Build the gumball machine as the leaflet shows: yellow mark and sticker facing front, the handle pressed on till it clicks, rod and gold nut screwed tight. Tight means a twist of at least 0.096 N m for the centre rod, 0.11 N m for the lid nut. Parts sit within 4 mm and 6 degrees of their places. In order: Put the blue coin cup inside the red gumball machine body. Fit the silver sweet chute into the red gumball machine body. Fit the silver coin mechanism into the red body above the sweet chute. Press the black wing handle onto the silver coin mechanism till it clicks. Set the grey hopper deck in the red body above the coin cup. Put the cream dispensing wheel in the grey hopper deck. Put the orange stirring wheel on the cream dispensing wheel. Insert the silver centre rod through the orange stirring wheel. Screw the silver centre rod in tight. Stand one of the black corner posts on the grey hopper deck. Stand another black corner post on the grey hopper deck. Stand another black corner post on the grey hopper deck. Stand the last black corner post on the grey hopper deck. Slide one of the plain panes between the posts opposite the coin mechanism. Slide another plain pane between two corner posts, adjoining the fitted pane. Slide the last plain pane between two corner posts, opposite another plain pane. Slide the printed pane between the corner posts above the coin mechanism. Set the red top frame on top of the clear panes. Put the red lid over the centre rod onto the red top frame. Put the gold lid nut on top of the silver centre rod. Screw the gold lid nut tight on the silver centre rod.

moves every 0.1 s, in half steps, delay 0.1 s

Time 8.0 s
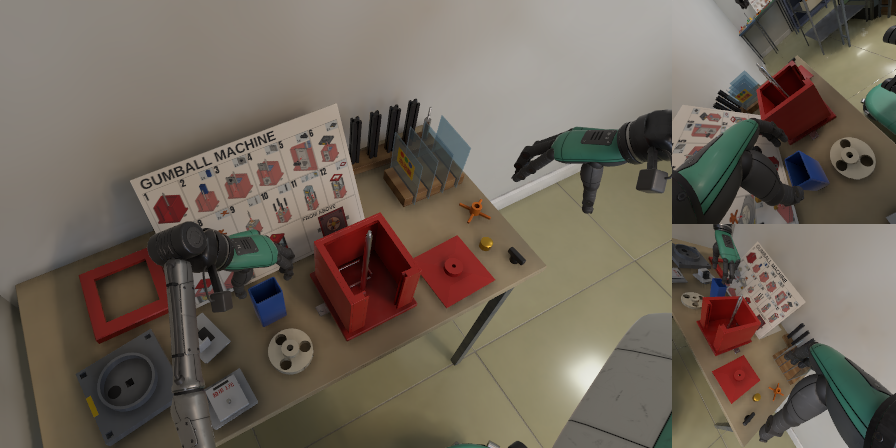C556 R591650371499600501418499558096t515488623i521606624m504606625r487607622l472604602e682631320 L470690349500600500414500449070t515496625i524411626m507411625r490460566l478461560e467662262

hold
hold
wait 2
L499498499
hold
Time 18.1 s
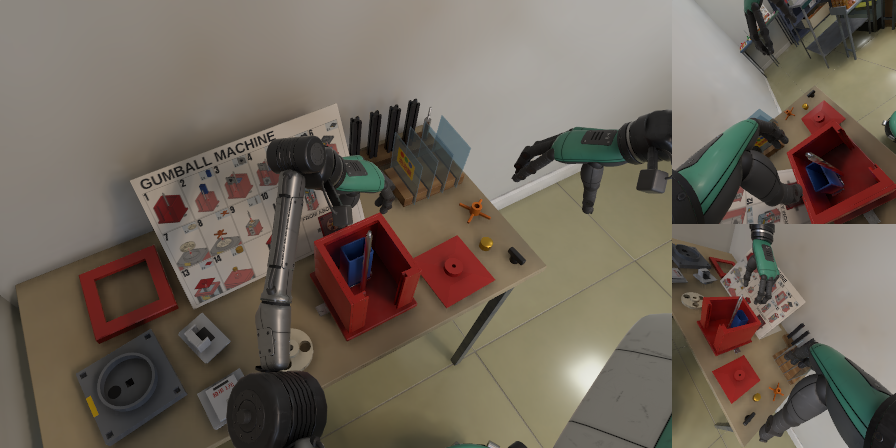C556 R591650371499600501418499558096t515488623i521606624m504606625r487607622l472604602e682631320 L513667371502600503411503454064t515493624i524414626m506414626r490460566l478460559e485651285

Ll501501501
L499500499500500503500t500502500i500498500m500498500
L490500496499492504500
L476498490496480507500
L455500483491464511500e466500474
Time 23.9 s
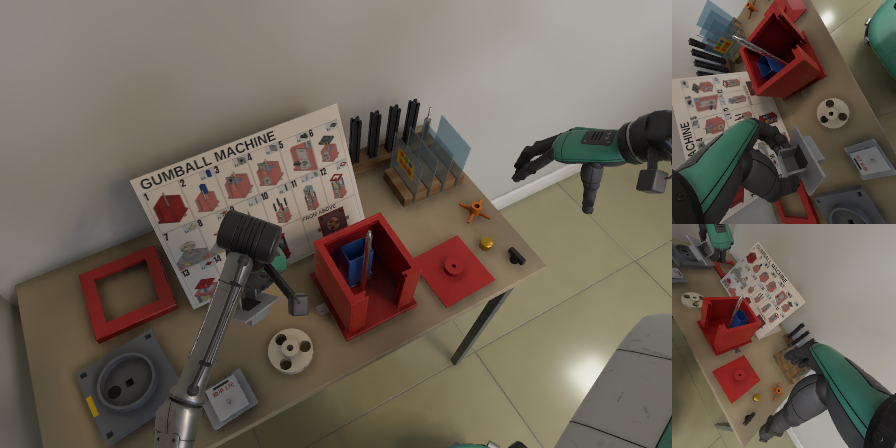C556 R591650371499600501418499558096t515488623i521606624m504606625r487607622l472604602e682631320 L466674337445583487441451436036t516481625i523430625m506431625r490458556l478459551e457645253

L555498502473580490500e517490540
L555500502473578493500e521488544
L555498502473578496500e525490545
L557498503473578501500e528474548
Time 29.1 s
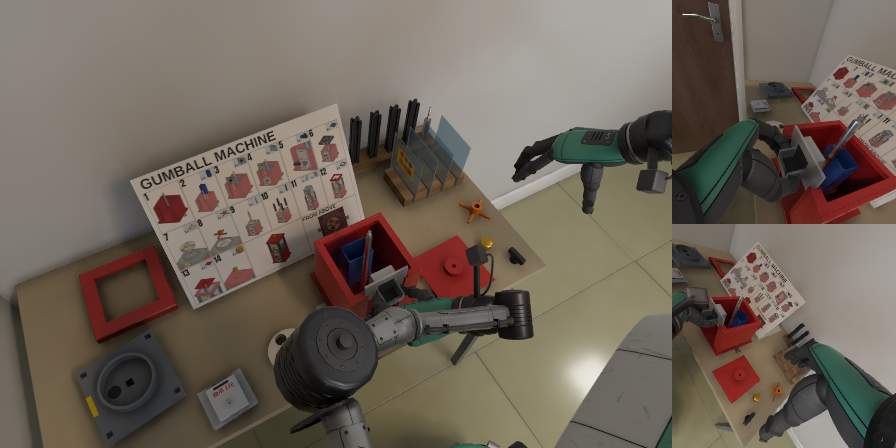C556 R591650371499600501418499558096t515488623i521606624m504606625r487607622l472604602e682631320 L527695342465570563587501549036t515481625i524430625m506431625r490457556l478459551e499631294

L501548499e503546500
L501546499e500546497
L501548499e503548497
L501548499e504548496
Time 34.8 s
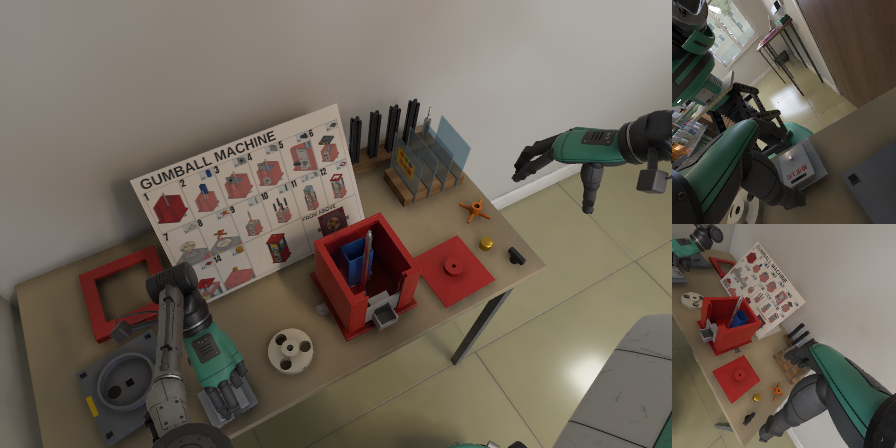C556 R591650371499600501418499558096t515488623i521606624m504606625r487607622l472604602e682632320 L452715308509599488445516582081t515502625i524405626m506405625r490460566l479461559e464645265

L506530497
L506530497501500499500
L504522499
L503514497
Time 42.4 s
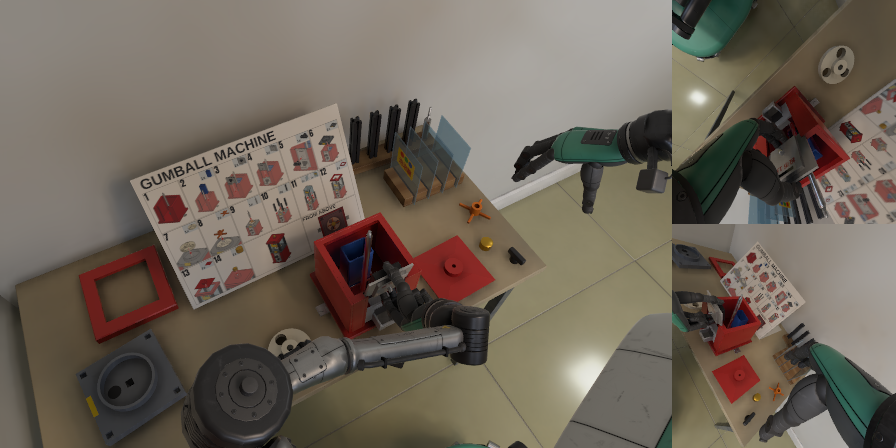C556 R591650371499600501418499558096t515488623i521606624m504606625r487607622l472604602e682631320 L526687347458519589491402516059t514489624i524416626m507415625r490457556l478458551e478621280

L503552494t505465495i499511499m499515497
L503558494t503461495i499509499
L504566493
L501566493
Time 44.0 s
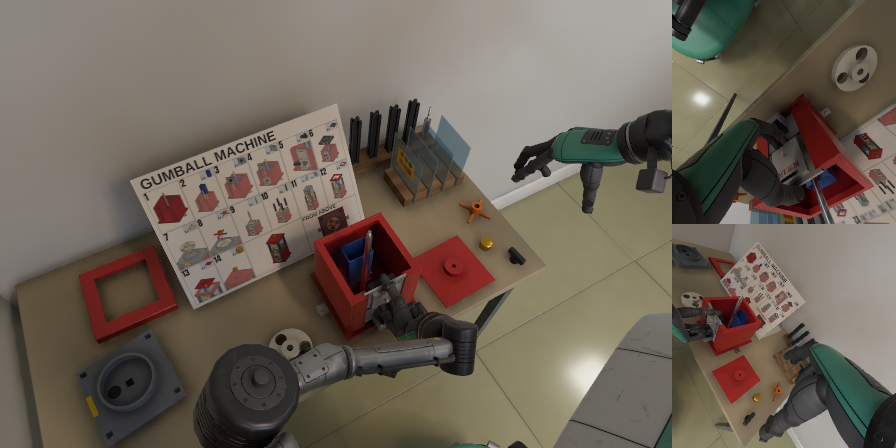C556 R591650371499600501418499558096t515488623i523605624m505606625r488555608l474566608e682631320 L526700347459521589489402518062t516495625i524418626m506418625r490457556l478458551e479629282

Rr501499486l501496473
Rr500500498l500500491
R501502499500498500500t500502501i500494501m500497500r500500497l500500495 Lt498473497i499511499m501513498
R504512501500492500500t500508501i500489501m500492500 L504504490t499491500i500504500m500504500
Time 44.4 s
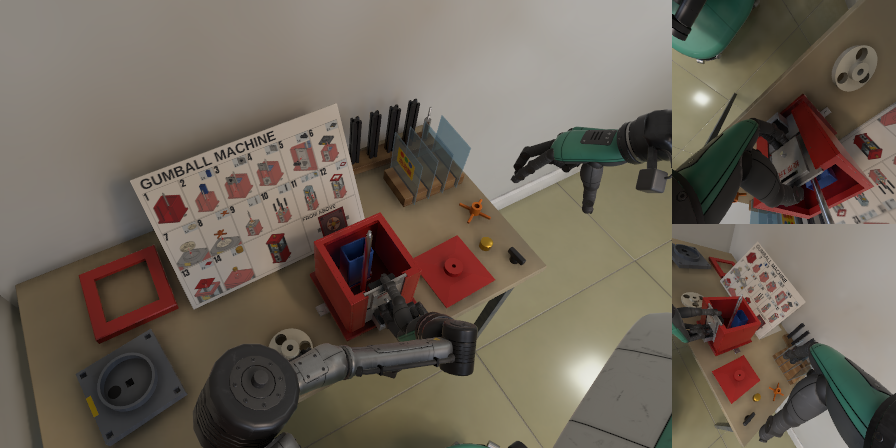C556 R591650371499600501418499558096t515488623i524605624m506606625r490540569l479539563e682631320 L526700347459521589489402518062t515495624i524418626m506417625r490457556l478458551e479629282

R507530504500484500500t500511501i500486501m500488500 L506502489t500501500i500499500m500499500
R511556511500468500500t500512501i500488500m500488500 L506502489i500499500
R515582516500454500500t500512500i500489500m500488500 L506500492t501501500i500498500m500498500
R521604521501442501500t500512500i500489500m500488500 L507498490t500501500i500497500m500498500
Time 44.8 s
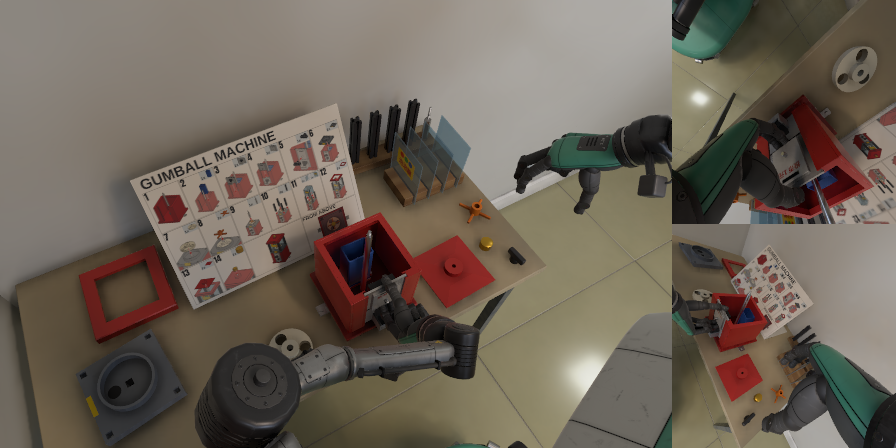C556 R593656372500600501412499547079t515499624i524591626m506595625r490540566l479539560e683632318 L526700346458519589490402516067t515498624i524417626m506416625r490457556l478458551e479629282

R524618524501434501500t500512500i500489500m500488500 L506492489t500504500i500494500m500493500r500501501l500501501
R527626527501428501500t500512500i500490500m500488500 L503478477500498494500t500506500i500489500m500490500r500501502l500501504
R527626527500428500500t500510500i500495500m500495500 L500462466499494487500t500503500i500492500r500502506l500501503
R527624524501430499500t500503500i500497500m500495500 L492436460499490476500t499500500r500501504l501501506e458466457
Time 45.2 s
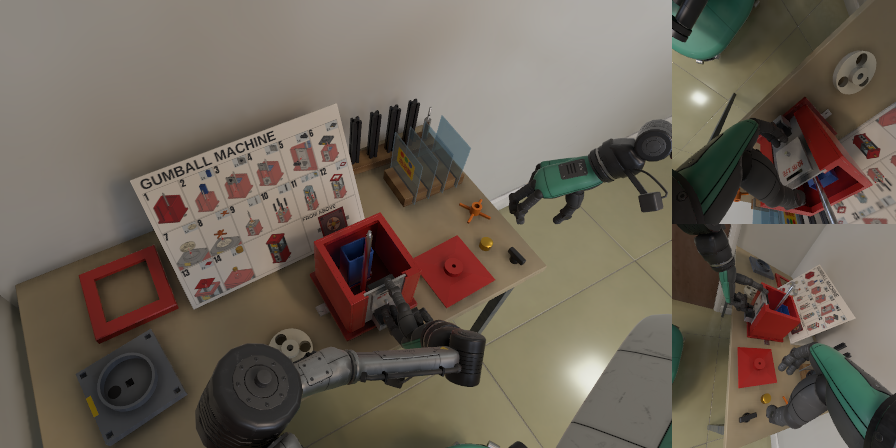C556 R597680377499600500400499503051t515513625i524577626m506580625r490540566l479539560e681634321 L527699343458519589489402516077t515502624i524409626m506409625r490458557l478459552e479628282

R524618521503434500500t500503500m500496500 L483414460499488467500t500498500r500501506
R520602517503444500500t500501500i500497500m500498500 L471394464497484458500r500501505
R514582511503458500500t500509499i499494499m500496499r500501498l500501498 L459380470499482450500t500499500l500500502
R508554509503474500500t500501500i500499500m500499500r500501500l501500500 L452374474499480448500
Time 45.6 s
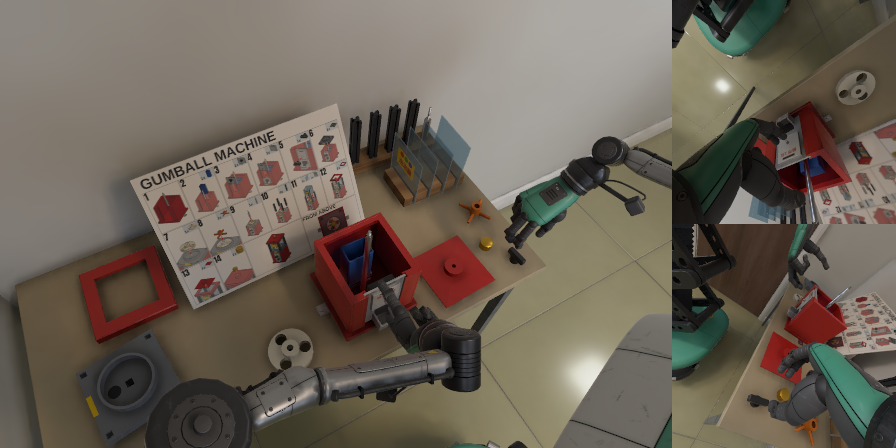C556 R602705382499600500409499458041t515518625i524574626m506574625r490540566l479539560e673640331 L524683335457530585466407516081t515501624i524405626m506405625r490459564l479460558e467621269

R504532504501488499500i500502500 L452378474499478448500r500500501
R501512501501496499500t500497500r500500501l500500501 L451392473498474446500
R501504499e500502500 L446412471498468443500e471504394
Re500492503 L439438467496460439500e478514395
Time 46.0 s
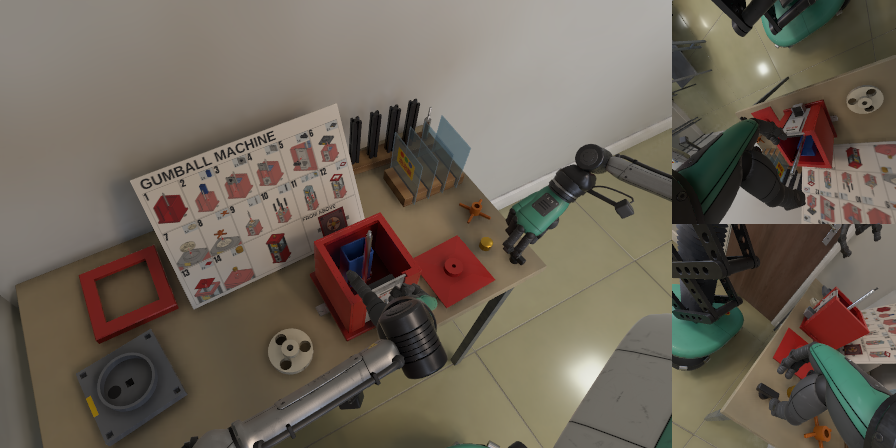C556 R604713383499600501415500447038t515520624i524573625m506573625r490540566l479539560e669643334 L515659329459547578432427508081t515501624i524405626m506405625r490460566l479460559e455618244

L435460466495452438500
L430478463492446435500
L428488461492444435500
L427494460491440436500l500501500
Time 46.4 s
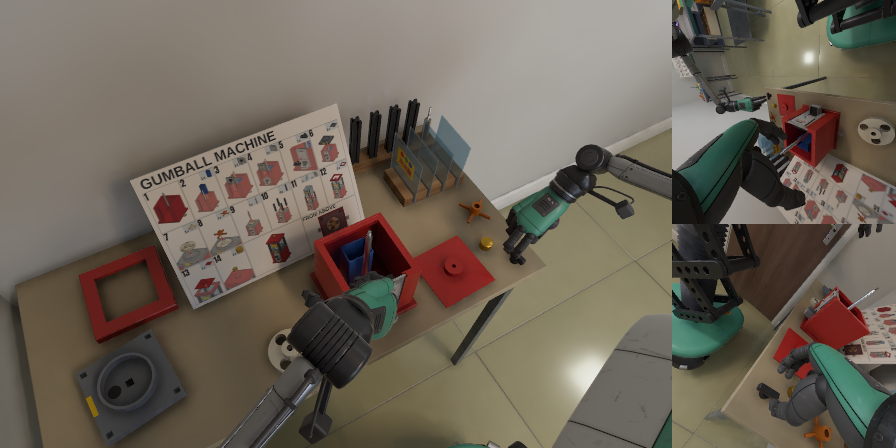C556 R604713383499600501415500447039t515520624i524574625m506573625r490540566l478539560e669642334 L502650321462567563408464484081t515501624i524405626m506405625r490460566l479460559e452623223

L427496460491438439500
L428496461489436443500
L428496461486432452500
L431496461482428459500
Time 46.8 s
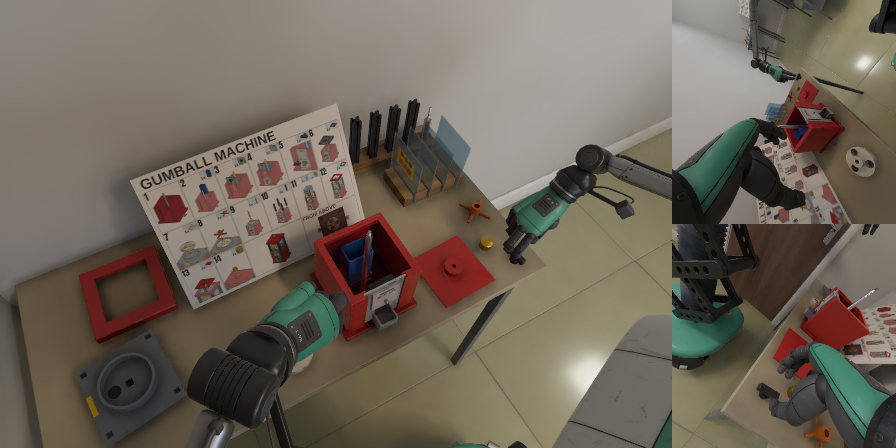C556 R604713383499600501415500447039t515520624i524574625m506573625r490540566l478539560e669642334 L487650311473586543417502444081t515501624i524405626m506405625r490460566l478461559e454630204

L431498461479424462500
L430498460476422464500
L428498461476424467500
L435498466478432472500
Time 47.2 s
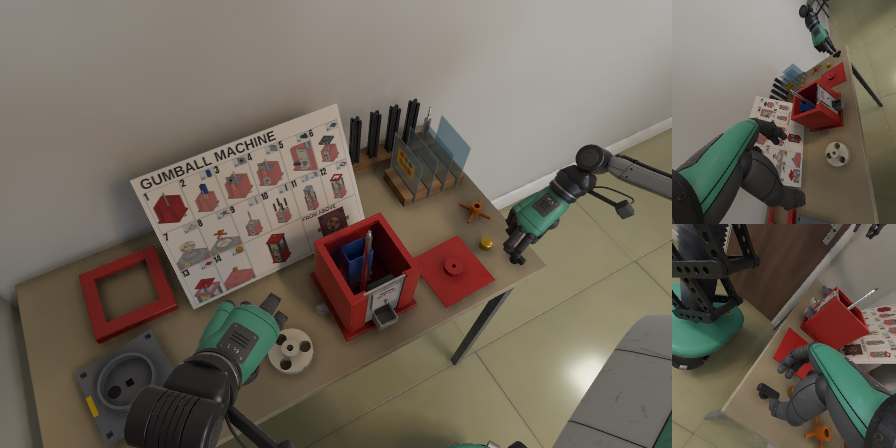C556 R604713383499600501415500447039t515520624i524574625m506573625r490540566l478539560e669642334 L473650302484597518460510409081t515501624i524405626m506405625r490460566l478461559e458632195

L445498470480440477500
L459498478485456484500
L475498486490472490500
L489500494496486496500
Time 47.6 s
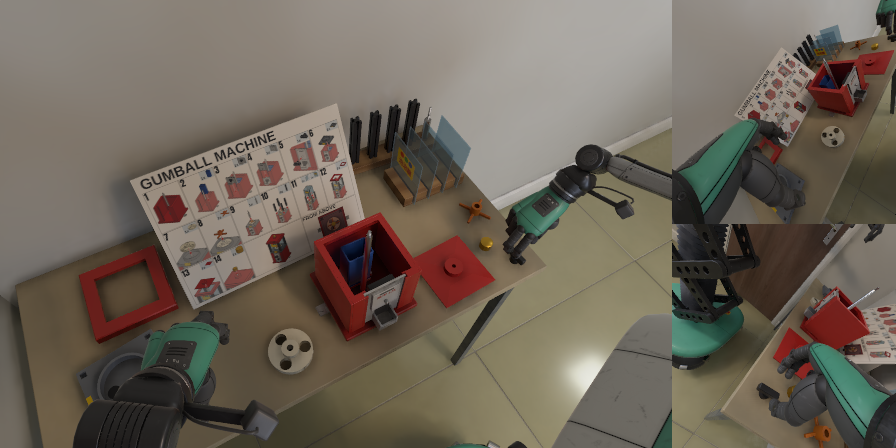C556 R604713383499600501415500447039t515520624i524574625m506573625r490540566l478539560e669642334 L462650295498600500502500400081t515501624i524405626m506405625r490460566l478461559e458632193

hold
hold
hold
hold
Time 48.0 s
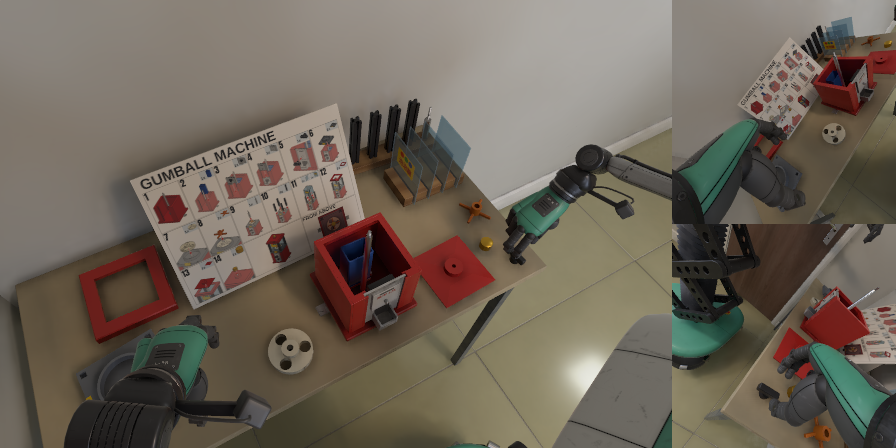C556 R604713383499600501415500447039t515520624i524574625m506573625r490540566l478539560e669642334 L461650294500600499509499400081t515501624i524405626m506405625r490460566l478461559e458632193

R500506500t500503500i500497500m500497500
R500514500499500501500t500505500i500495500m500495500
R499524499i500495500m500495500
R499530499t500504500i500495500m500495500
R501532499t500503500i500495500m500495500
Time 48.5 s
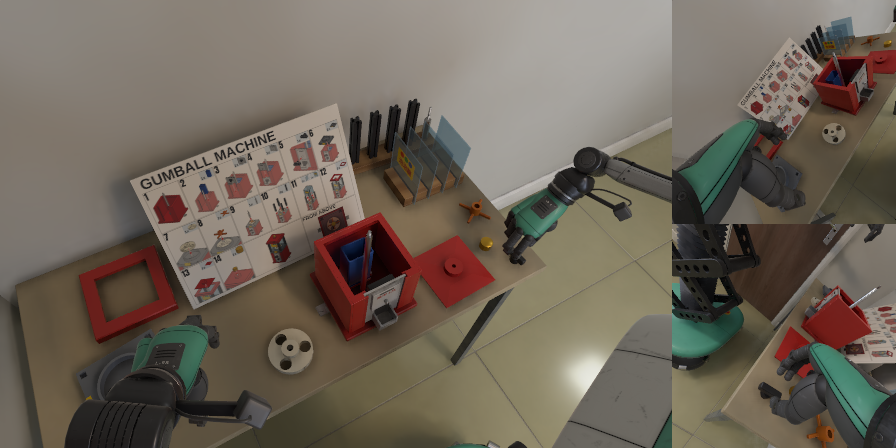C556 R604716383499600500415499447031t515524624i524570625m506569625r490540566l478539560e668643335 L461650294500600499508499400081t515501624i524405626m506405625r490460566l478461559e458632193

R501530499499498501500t500503500i500495500m500495500
R500524500t500504500i500495500m500495500
R500516500500500500500i500495500m500495500
Rt500504500i500494500m500495500
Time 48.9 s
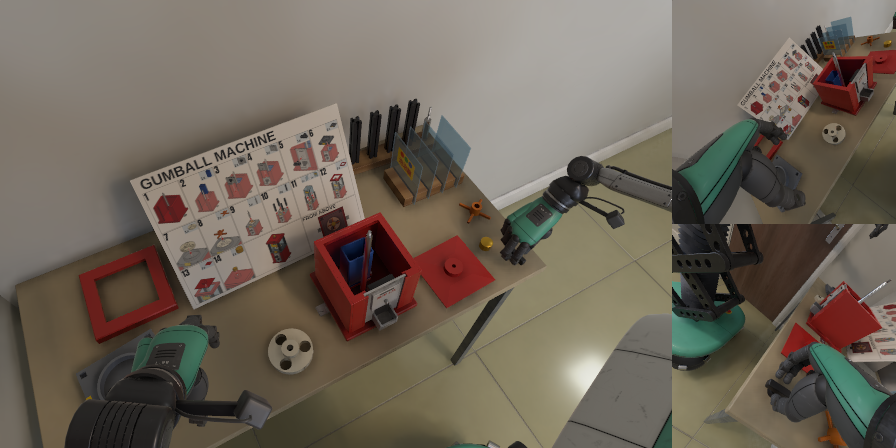C556 R604722383498600499416498446021t515527624i524564626m506563625r490540566l478539560e667645336 L461650294500600499508499400081t515501624i524405626m506405625r490460566l478461559e458632193

Rt500504500i500494500m500495500
R500500500t500504500i500494500m500495500
R500500500t499504500i500494500m500495500
Rt499500500m500495500
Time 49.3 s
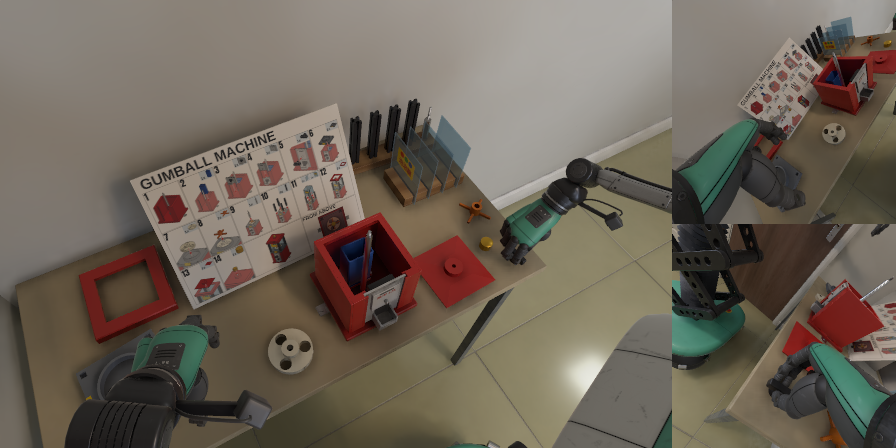C556 R604723383499600500416499446011t516531624i524557626m506557626r490540566l478539560e667645336 L461650294500600499508499400081t515501624i524405626m506405625r490460566l478461559e458632193

R500494500t500510497i499495498m500496498r500500499l501500499
R500486500t502522492i498491495m500491494r500500497l501500497
R496470496504496501500t504531487i497488494m499488492
R492452489507494501500i497487494m499487492r500500497
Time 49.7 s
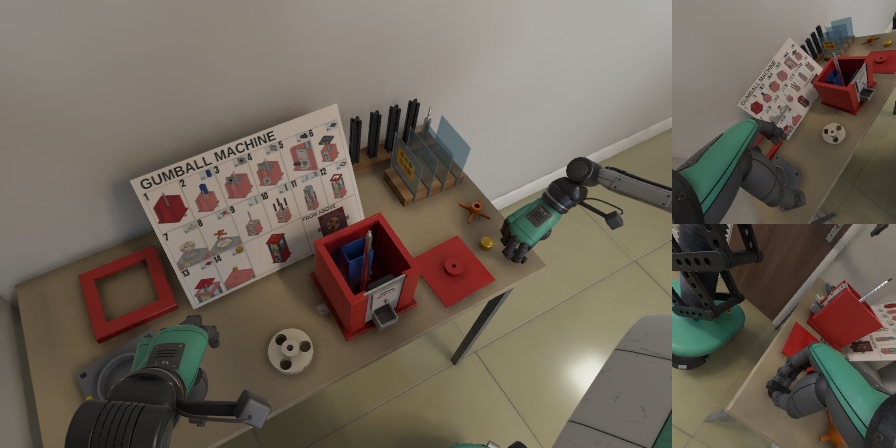C556 R603722383499600500416499446008t515532624i524554625m506556626r490540565l479539559e667645336 L461650294500600499508498400081t515501624i524405626m506405625r490460566l478461559e458632193

R482432481513488504500i496486494m499485492r500500497l500500498
R473416476517482506500m499485492l500500498
R463404469524476507500r500500497l501501498
R458398463528474509500m496484491r500500497l501501498
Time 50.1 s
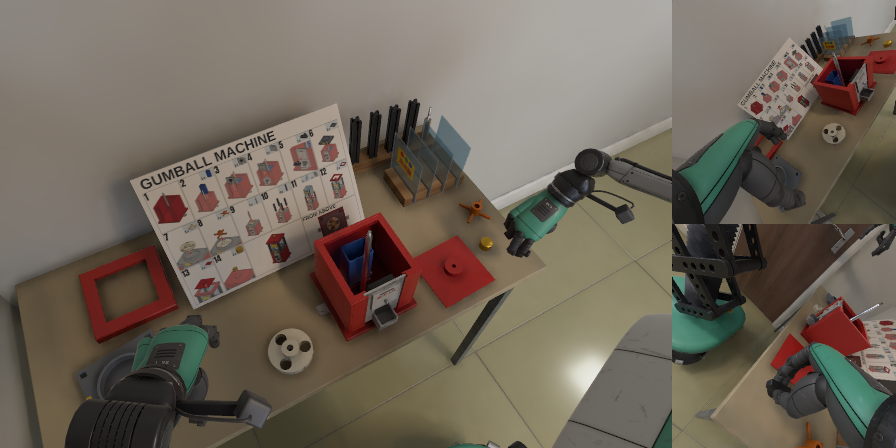C556 R600709380496600508420502439006t515534624i523554625m509557626r490540561l479539556e671641332 L461650294500600499508498400081t515501624i524405626m506405625r490460566l478461559e458632193

R452398460531470509500
R451406459532468507500r500501497l500500498
R444424454538466505500
R435442449545464503500
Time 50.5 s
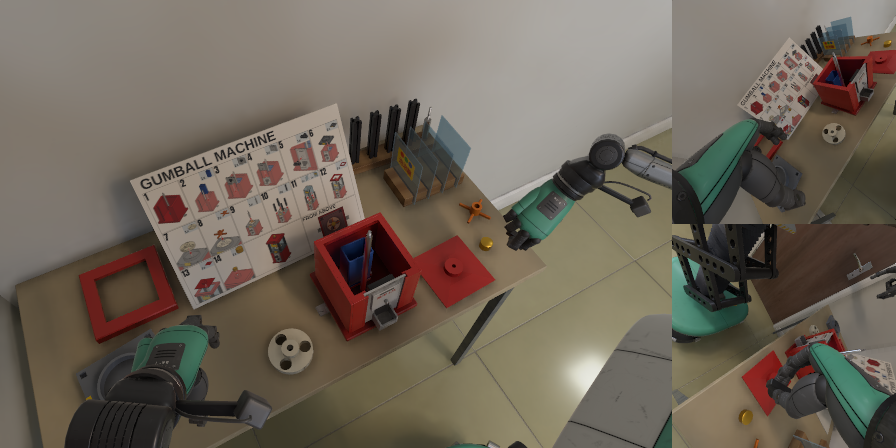C556 R590688373486595529434513426006t515534624i523555625m510556625r491540558l479540553e675637329 L461650294500600499508498400081t515501624i524405626m506405625r490460566l478461559e458632193

R420466447554462500500t504528488m495484491r499501499l500501499
R410486448559460498500e470498532
R400500455562458495500
R394504461564460493500t505528488i498486494r500502499l500501499
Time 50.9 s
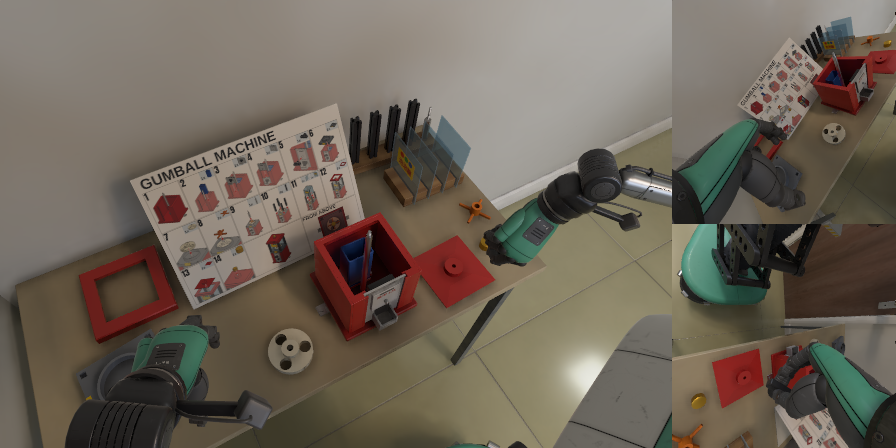C556 R573679363475578557456543421006t515534624i523555625m510555625r490542557l479541552e672636332 L461650294500600499508499400081t515501624i524405626m506405625r490460566l478461559e458632193

R390510460561466491500
R391510455562472489500
R399512446562478486500
R410514434564482485500e334510548
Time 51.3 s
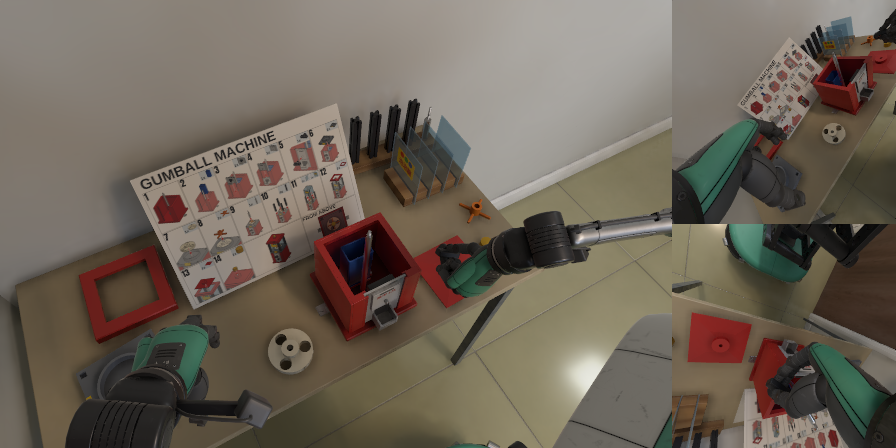C556 R550680356462549578478578441006t517534624i524555625m509555625r490543556l478542551e652639346 L461650294500600498508498400081t515501624i524405626m506405625r490460566l478461559e458632193

R428520425564484482500e330510530
R450530423562486483500
R474550433551490486500
R493568448538494490500
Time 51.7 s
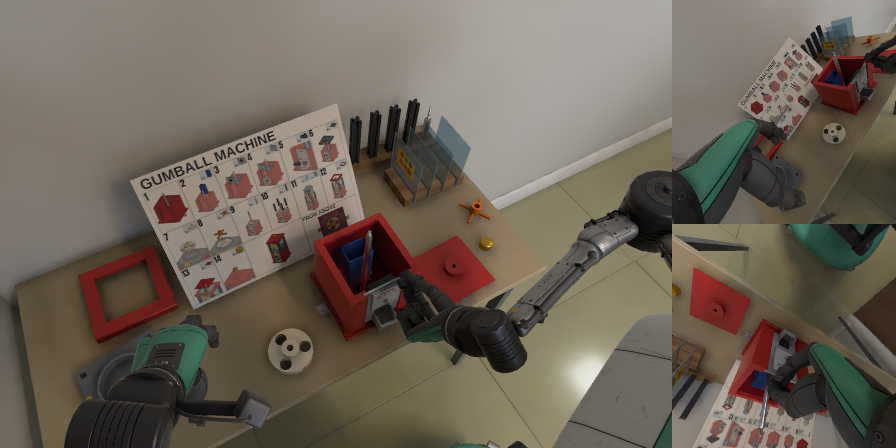C556 R534682341456516588494598479006t517534624i524555625m509555625r490543556l478542551e618642353 L461650294500600499508498400081t515501624i524405626m506405625r490460566l478461559e458632193

R506582472523496495500
R509586489511498497500
R504572504506500497500
R499552510
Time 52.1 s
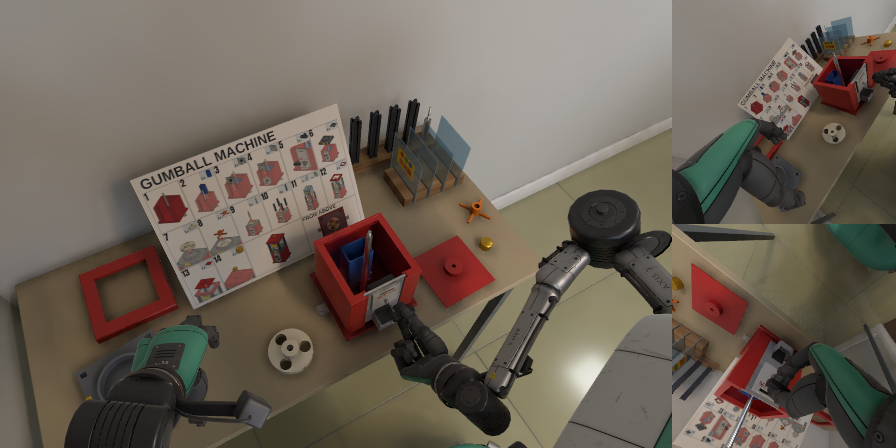C556 R533697334453500588499600499006t517534624i524555625m509554625r490543556l478542551e605651350 L461650294500600499508498400081t515501624i524405626m506405625r490460566l478461559e458632193

R494528511i497487495
R494510508
R497500506
hold
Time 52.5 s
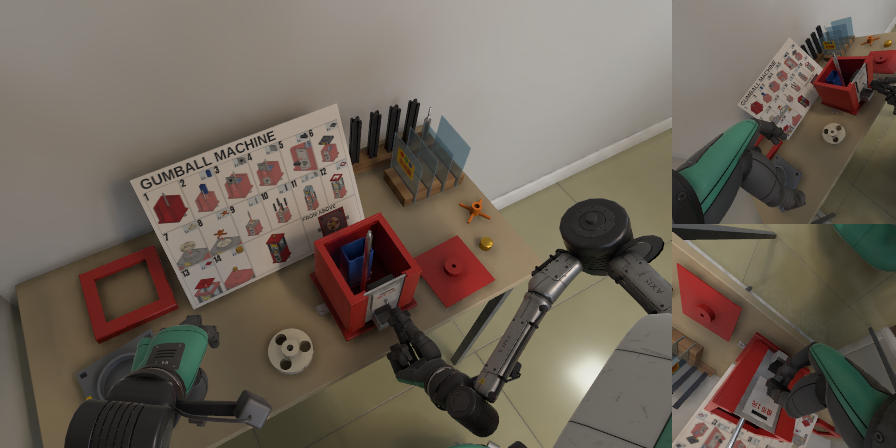C556 R532705336453500588500600500006t517534624i524555626m509554625r490543556l478542551e604653349 L461650294500600499508499400081t515501624i524405626m506405625r490460566l478461559e458632193

hold
hold
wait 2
R500500503501498499500
R497500506501498496500
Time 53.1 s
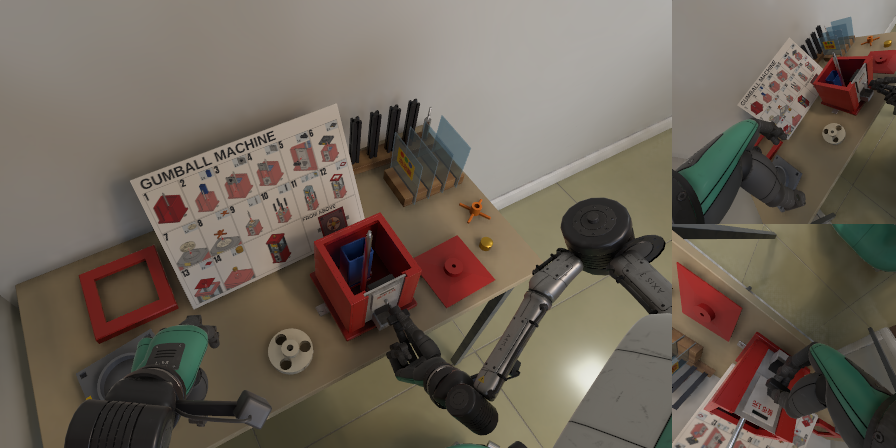C556 R532705336453500588500600500006t517534624i524555626m509554625r490543556l478542551e605653350 L461650294500600499508499400081t515501624i524405626m506405625r490460566l478461559e458632193

R494500508500498494500
R491500508500498494500m496484491
R493500510501496496500
R493498510m497486492
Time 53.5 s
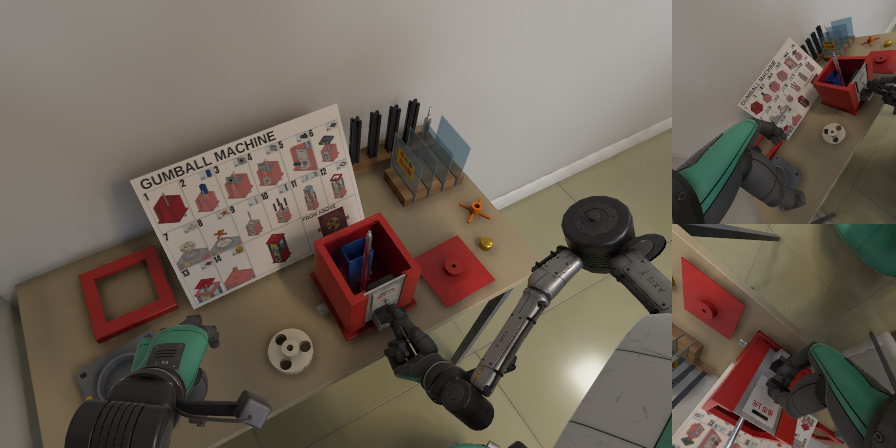C556 R531705338452501588503600501006t517534624i524555626m506554625r490543556l478542551e604652350 L461650294500600499508499400081t515501624i524405626m506405625r490460566l478461559e458632193

R496498510500498497500m501491495
R496500510i497486494m503494497
R496500510
R494500511t501528488m500490495
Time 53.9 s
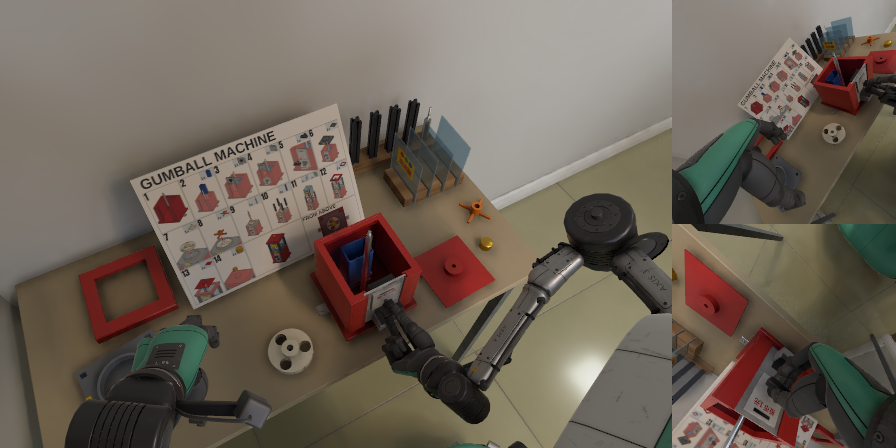C556 R530705340450502587505600501006t518534624i524556626m506554625r490543556l478542551e605651350 L461650294500600499508499400081t515501624i524405626m506405625r490460566l478461559e458632193

R494500511t500527488m499487493
R496500510
R494500511m500489494
R494500511
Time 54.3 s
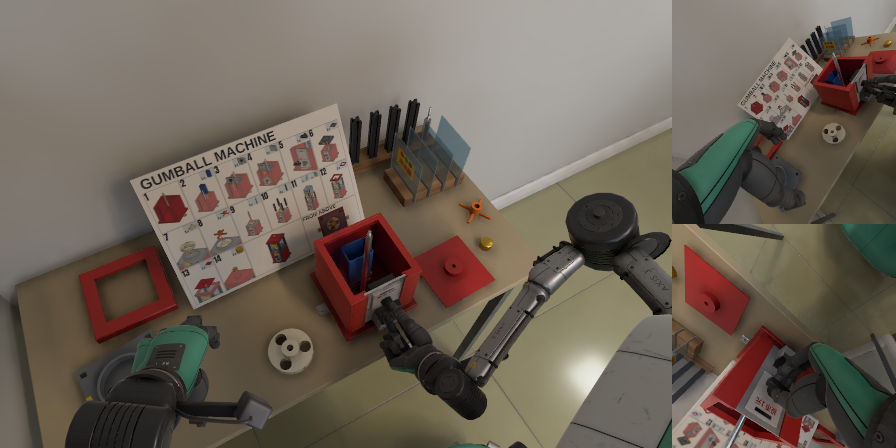C556 R529705341450502587505600501006t518534624i524555626m505554625r490543556l478542551e605651350 L461650294500600499508499400081t515501624i524405626m506405625r490460566l478461559e458632193

R494500511
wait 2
Lt500501500i500499499
Rt499528488m501490496 Lt500507499i499491497m500496499r500500503l501500501
Lt498518495i498483493m500486495r499495523l501502509
